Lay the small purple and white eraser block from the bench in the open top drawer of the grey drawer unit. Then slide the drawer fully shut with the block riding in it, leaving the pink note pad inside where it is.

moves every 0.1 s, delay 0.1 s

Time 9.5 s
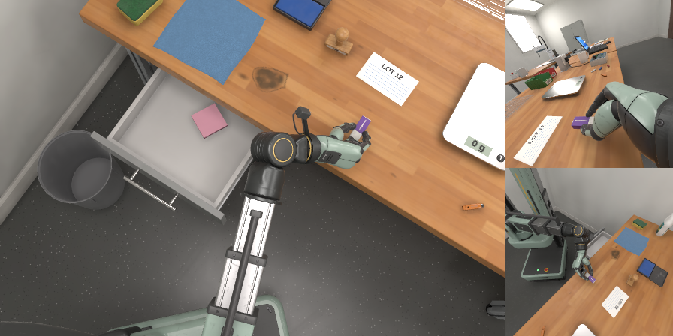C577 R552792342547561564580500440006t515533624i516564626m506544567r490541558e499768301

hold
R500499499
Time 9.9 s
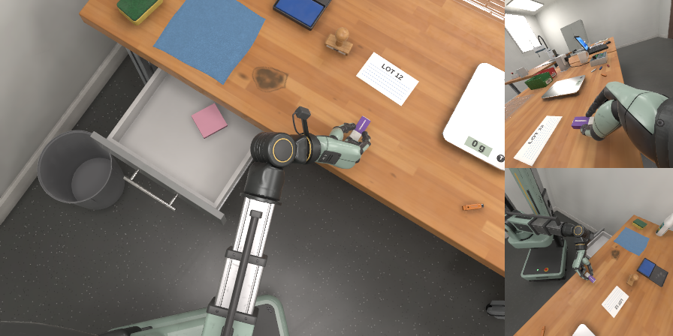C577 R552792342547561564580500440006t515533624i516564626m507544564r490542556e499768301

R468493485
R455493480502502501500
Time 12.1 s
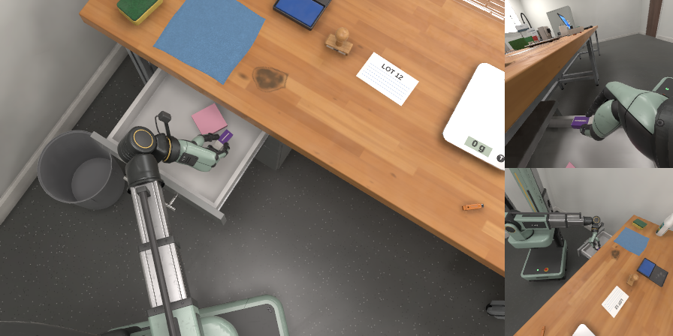C577 R473838350544570556575505434007t516532624i516564625m507545562r490543556e435801314

hold
hold
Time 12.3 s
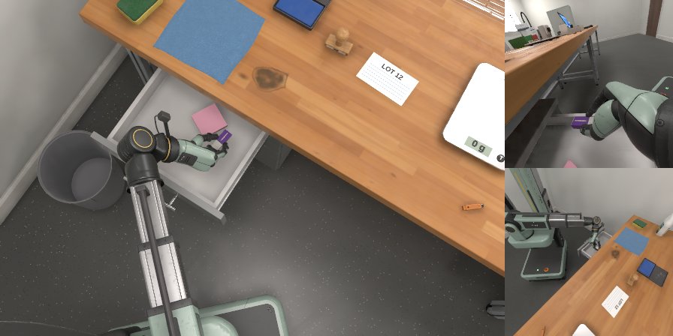C577 R473839351544571556575505434007t516532624i516564625m507545562r490543556e435802314

R499505503499498501500
R497514506498497500500
R495528511497495500500
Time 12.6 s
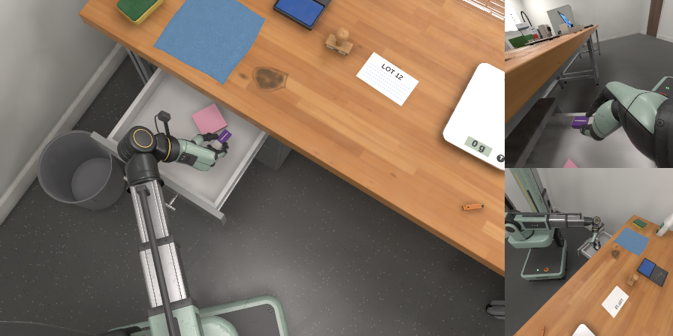C577 R472840351543571556576505435007t516532624i516564625m507545562r490543556e435802315

R494538514497493500500
R498546510496492500500
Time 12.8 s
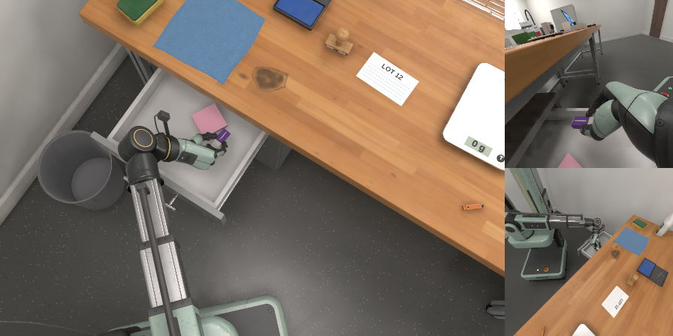C577 R471845353542572556578504437007t516532624i516564625m507545562r490543556e434805316

R503548504495491500500
R509544497495492500500
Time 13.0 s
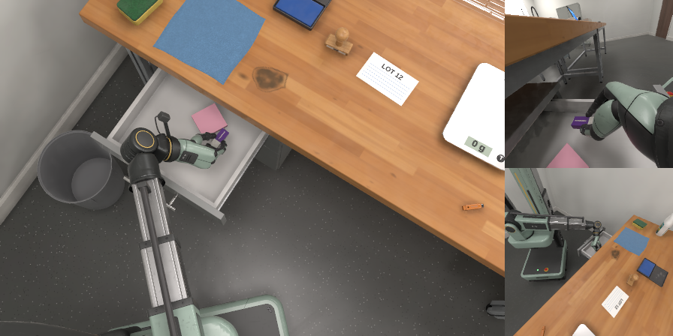C577 R471854355539573556581502441007t516532624i516564625m507545562r490543556e434812317

R511537493496494501500
R510527493
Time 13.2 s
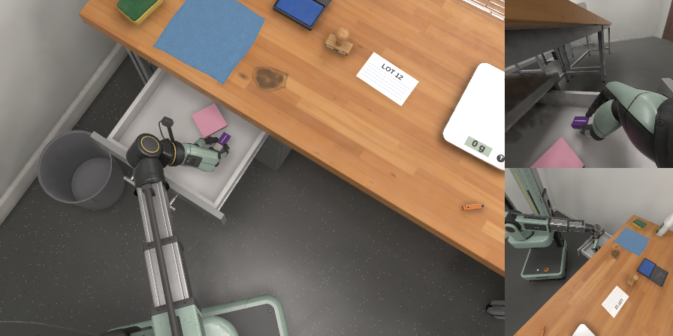C577 R472862355536575556583501445007t516532624i516564625m507545562r490543556e435819316

R506520495t501512497i502487496
R503515498t500504499i500496499
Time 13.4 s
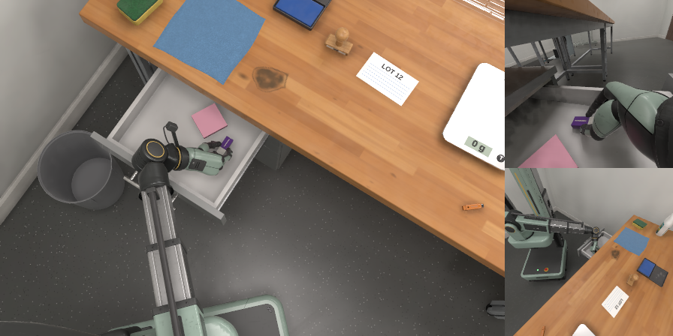C577 R474866354535576555584500446007t516532624i516564625m507545562r490543556e437823315

R501511499t500499500i500501500
R501506500
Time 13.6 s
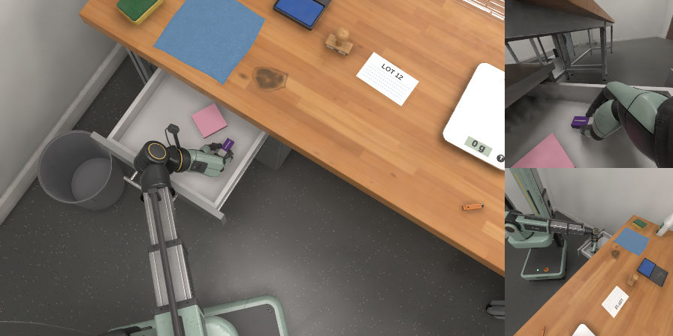C577 R474869353535576555584500446008t516532625i515564626m507545562r490543556e438826314

Ri500501500
Rt500499500i500501500
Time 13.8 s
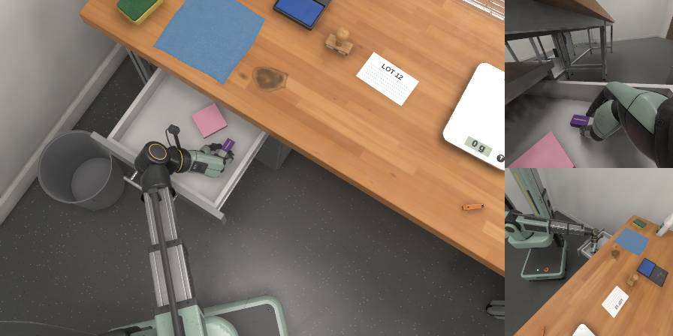C577 R474870353535576555584500446010t516530625i516566626m507545562r490543556e438827314

Rt500497500i500503500
Rt500492500i500507500m500499503r500499503
Ri500506500m500498507r500499505
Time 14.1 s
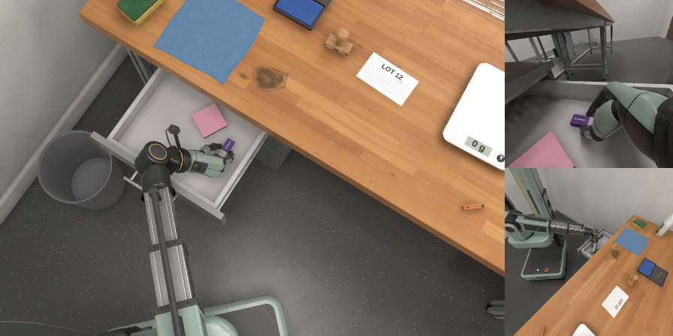C577 R474870353535576555584500446011t516530624i515567626m507545562r490543556e438827314

Ri500503500m500498508r500499505
Rt499499500i499498500m500499507r500499505
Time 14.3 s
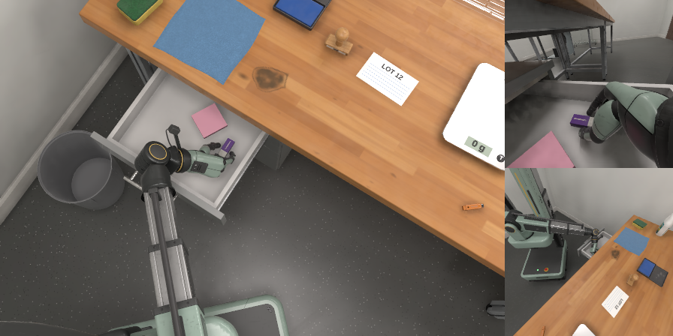C577 R474870353535576555584500446018t516524625i515572626m507544565r490542558e438827314

R500494500t499497500i499501500m500501505r500499505
R500488500t500494500i500505500m500501504r500499504
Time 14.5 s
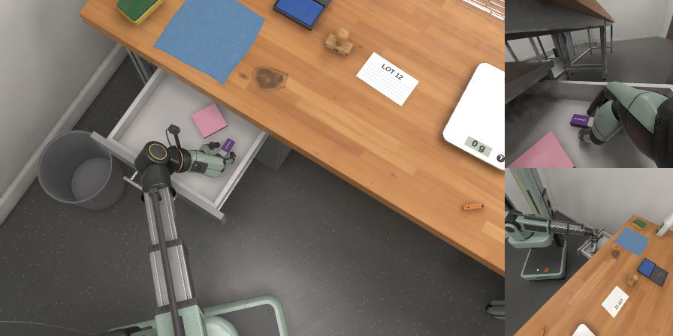C577 R474870353535576555584500446019t516523624i515572626m507543570r490542561e438827314

R495478502503499501500t500491500i500509500r500499503
R489470505506499502500t500489500i500511500
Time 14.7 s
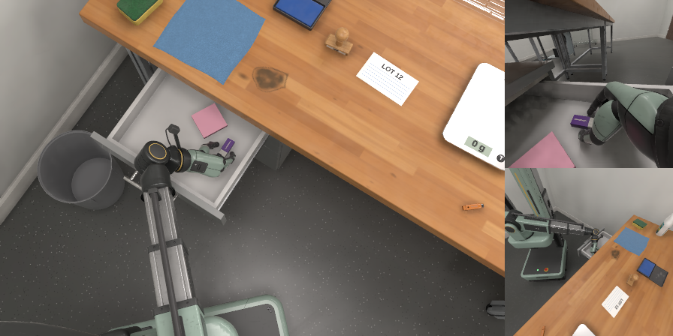C577 R474869353535576555584500446022t515521624i515573626m507543573r490541564e438826314

R486465503510498504500t500488500i500511500
R487465496513498507500t500488500i500511500
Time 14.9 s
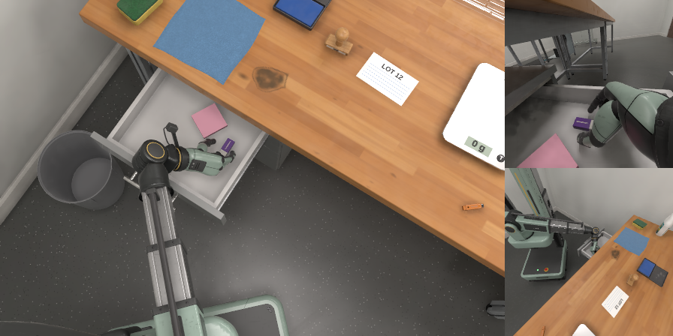C577 R472863355533574558585503447035t515513625i515582626m507544574r490540566e436820313

R491465482515497511500t500488500i500511500
R493465469515496515500t500488500i500511500
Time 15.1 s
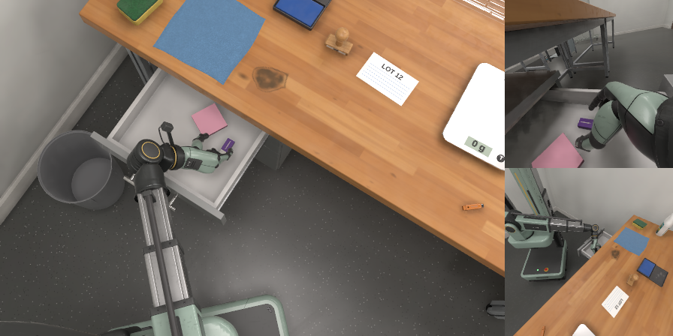C577 R470859355531572562585509448043t515507625i515587626m507544574r490540566e436817311

R494465458514496518500t500490500i500510500
R492466452511496520500
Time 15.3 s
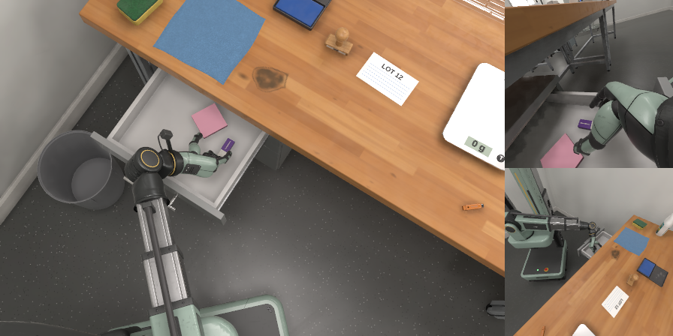C577 R468853351524568569585520451054t515500625i515594626m507544574r490540566e437811303

R489468450508497522500t500497500
R485470450505498523500
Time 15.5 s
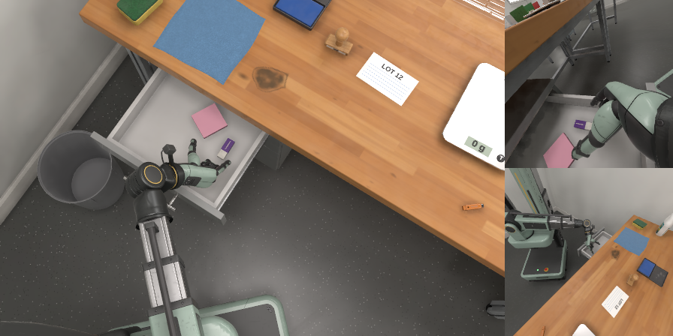C577 R466847343515565575583533455062t515494625i515600626m507544574r490540566e441804292

R483474452502499523500
R480478454500499523500
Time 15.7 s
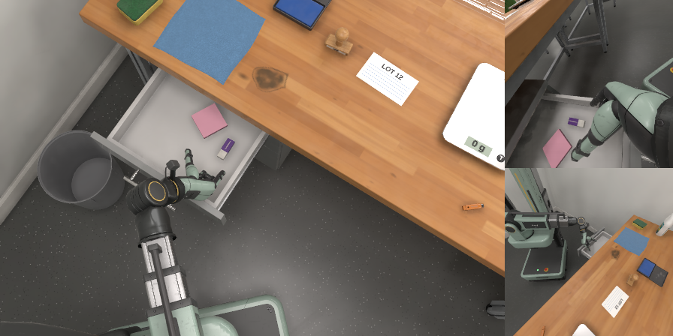C577 R463842335506563577578545457063t515493625i515598626m507544574r490540566e444797281

R477484458498500524500
R474490462496500524500
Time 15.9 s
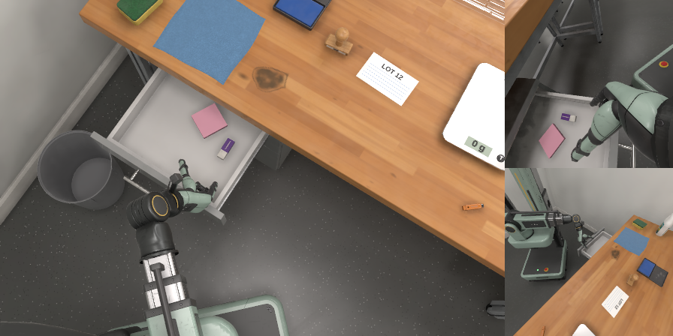C577 R460838327497563578572556458063t515493625i515598626m507544574r490540566e446792273

R471500470496501524500
R469511479496500523500
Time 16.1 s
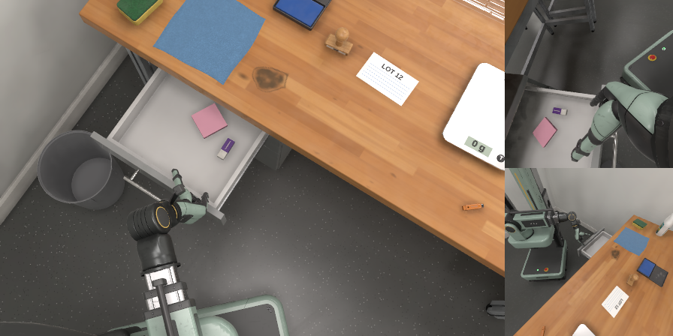C577 R455836320488563577563565457063t515493625i515598626m507544574r490540566e448788267

R471523491498500522500
R476530500499499519500
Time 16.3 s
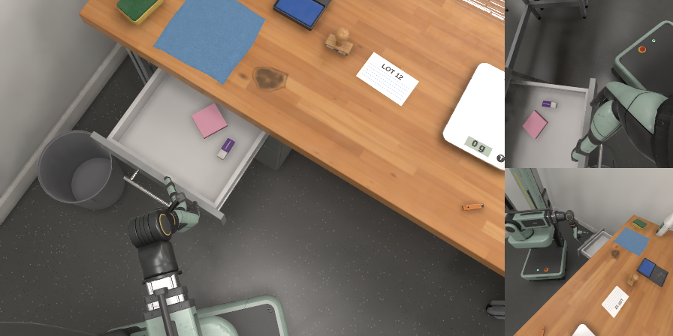C577 R449837315480562576553572455063t515493625i515598626m507544574r490540566e448787263

R483529506501498515500
R489524507501498511500
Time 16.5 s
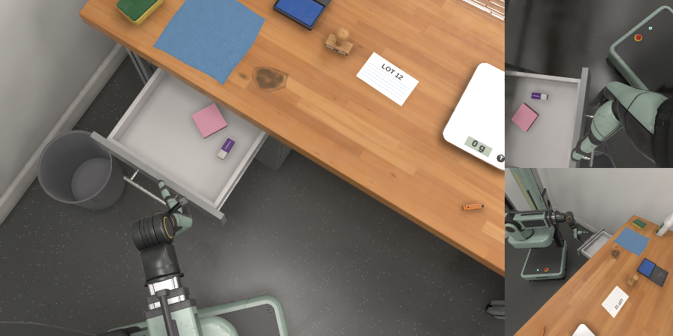C577 R444841315473560576545577455063t515493625i515598626m507544574r490540566e449790263

R495515505501499507500
hold
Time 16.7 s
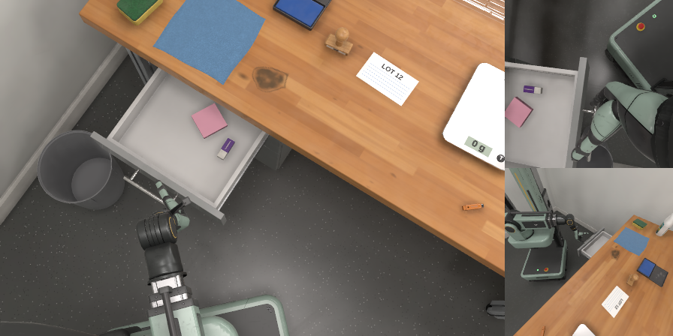C577 R442846316468557576539581456063t515493625i515598626m507544574r490540566e450794264

R500502501
hold
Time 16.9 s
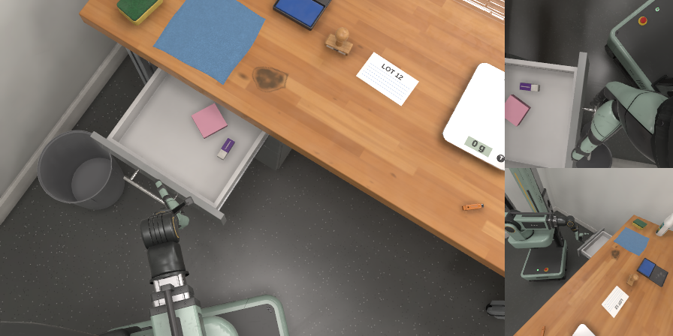C577 R441848317466555576537582457063t515493625i515598626m507544574r490540566e451795264

hold
R504499505
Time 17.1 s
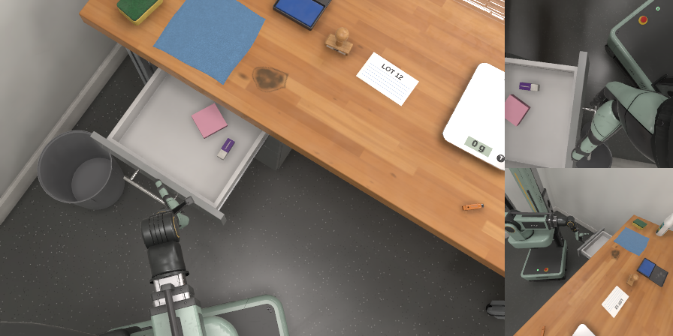C577 R441848317466555576537582457063t515493625i515598626m507544574r490540566e451796264

R507499509
R509499513500499499500
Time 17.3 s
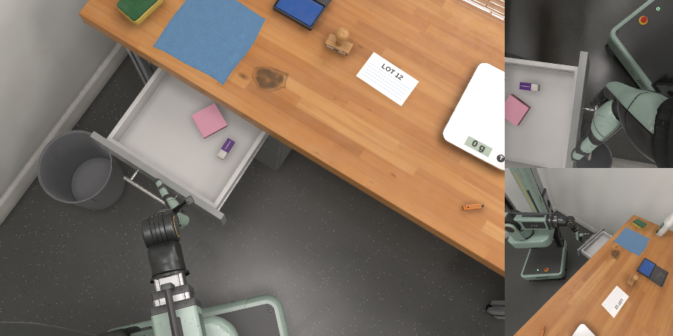C577 R441848318466555576537582457063t515493625i515598626m507544574r490540566e451796265

R509499513501499498500
R508500514502498494500
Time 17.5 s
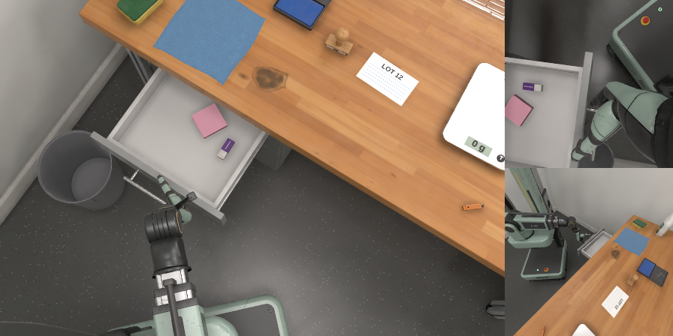C577 R443848320466556576538582457063t515493625i515598626m507544574r490540566e452796267

R508500515504497491500
R509501520506495486500
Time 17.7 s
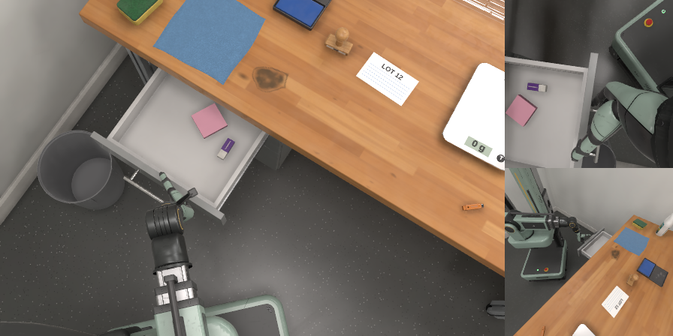C577 R444848322467556576541581458063t515493625i513599625m507544574r490540566e452796269

R512502527507494483500i503502500
R514503533508493480500i504502500
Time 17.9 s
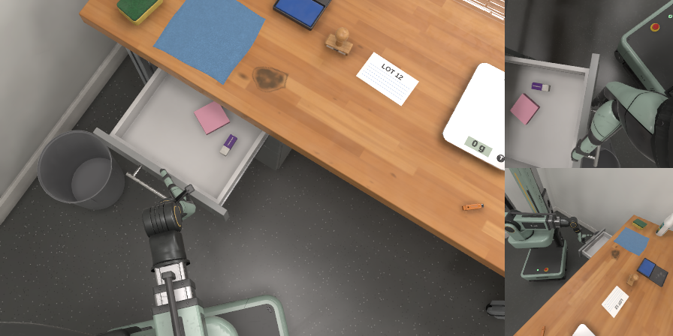C577 R445849325469556577548579462063t515493625i512599625m507544574r490540566e451796270

R517504537508493479500i505502500
R519505540508494478500
